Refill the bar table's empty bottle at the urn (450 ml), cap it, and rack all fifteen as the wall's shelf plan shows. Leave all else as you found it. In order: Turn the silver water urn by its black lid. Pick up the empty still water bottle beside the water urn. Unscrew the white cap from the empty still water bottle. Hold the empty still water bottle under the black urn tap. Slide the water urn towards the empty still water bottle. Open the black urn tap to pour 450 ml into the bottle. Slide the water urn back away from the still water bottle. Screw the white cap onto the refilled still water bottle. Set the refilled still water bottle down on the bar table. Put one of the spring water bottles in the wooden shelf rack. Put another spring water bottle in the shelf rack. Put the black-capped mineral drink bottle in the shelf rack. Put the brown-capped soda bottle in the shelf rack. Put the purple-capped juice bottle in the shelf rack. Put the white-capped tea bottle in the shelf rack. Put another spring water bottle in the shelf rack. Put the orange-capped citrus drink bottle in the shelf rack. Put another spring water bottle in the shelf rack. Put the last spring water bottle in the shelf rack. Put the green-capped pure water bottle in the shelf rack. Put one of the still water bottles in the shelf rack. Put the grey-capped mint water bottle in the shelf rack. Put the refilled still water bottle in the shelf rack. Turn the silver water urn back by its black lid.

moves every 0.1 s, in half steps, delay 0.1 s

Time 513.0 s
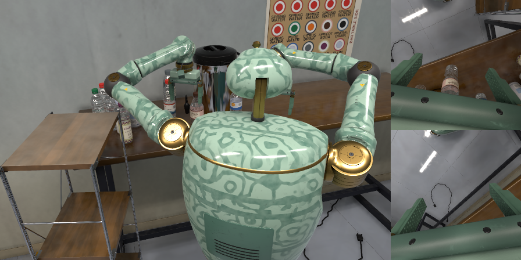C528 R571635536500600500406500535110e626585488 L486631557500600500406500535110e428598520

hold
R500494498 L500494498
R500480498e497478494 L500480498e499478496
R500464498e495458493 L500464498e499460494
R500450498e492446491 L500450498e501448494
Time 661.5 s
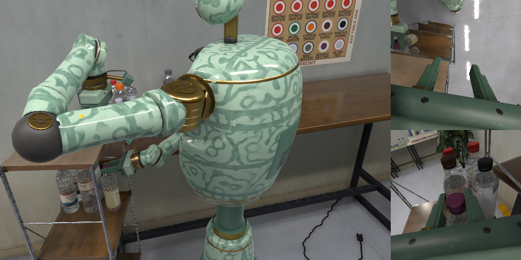C528 R403680514403524502502499600029e512642550 L432605446500600500493500400050e427570378

hold
hold
R506498501
R529490501
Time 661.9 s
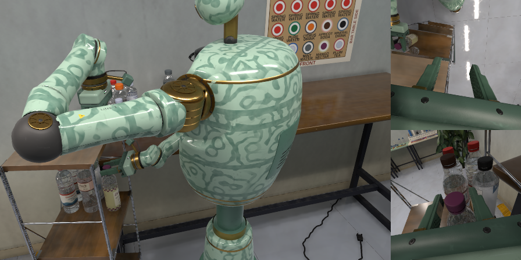C528 R403681514403524502502500600044e513642550 L432605446500600500493500400050e427570378

R555480503
R577466522499506506500e563512548
R584456545498510511503
R579454572497512507500
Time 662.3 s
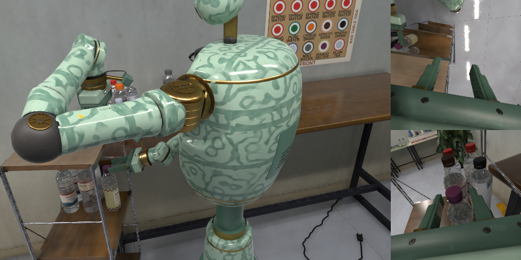C528 R415676517403522504504500600044e525644560 L432605446500600500493500400050e427570378

R566458594498512500500
R551460611499510496500
R536462620499508492503
R520464622498510490500
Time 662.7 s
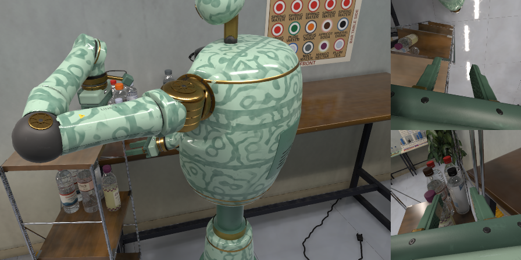C528 R428667537403523511511501599050e539639576 L432605446500600500493500400050e427570378

R504464621498514488500
R483464618498520488500
R467464617498524490500e478456536
R455464617498528490500
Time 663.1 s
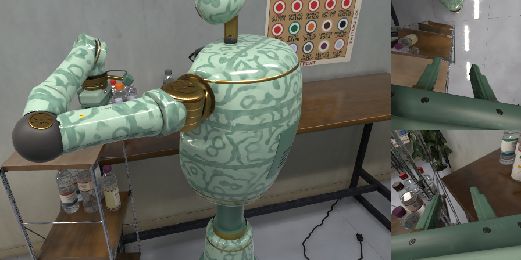C528 R427659562407531521523502597050e539629587 L433605446500600500493500400050e427570378

R449464618496530488503
R448462616496530490500
R452460615499532492500
R460458614501540494500
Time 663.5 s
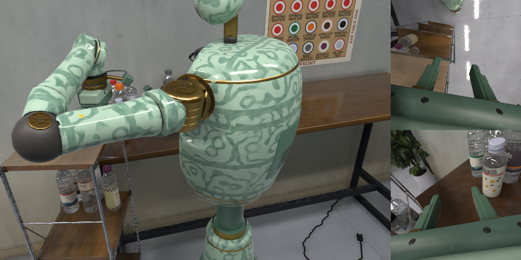C528 R416652587416538539543502590053e529622589 L432605446500600499493499400050e427570378

R469458607501546496500
R478464587502542500500
R486472563502534500503
R495484533502520500500
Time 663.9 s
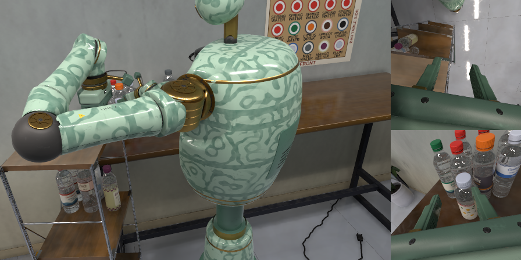C528 R410644608432540562567501574053e518619586 L432605446500600499493499400050e427570378

R502494510502508500500
hold
hold
hold
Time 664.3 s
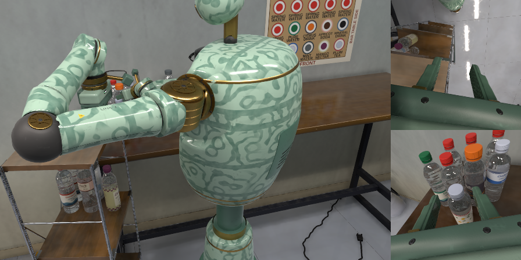C528 R410642611436539566572500570056e516619585 L432605446500600500493500400050e427570378

hold
R487514510
R475528522500500500497
R467534532
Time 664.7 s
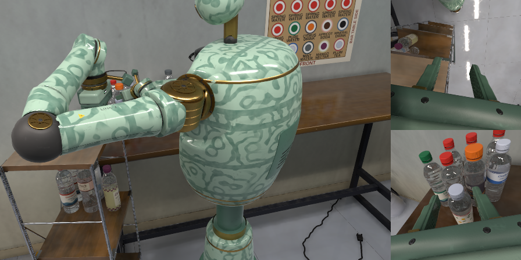C528 R408645612436539566572500570056e514619583 L433605446500600500493500400050e427570378

R465536534
R467528532
R474518527
R487508516
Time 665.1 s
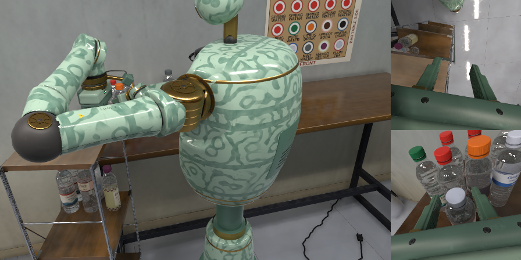C528 R400651619436540566572500570053e506616579 L432605446500600499493499400050e427570378

hold
hold
R502500500500500500471
hold
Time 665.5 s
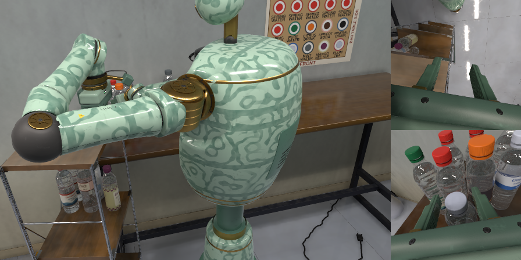C528 R399652620436539566572500570053e505616578 L432605446500600500493500400050e427570378

hold
hold
hold
hold
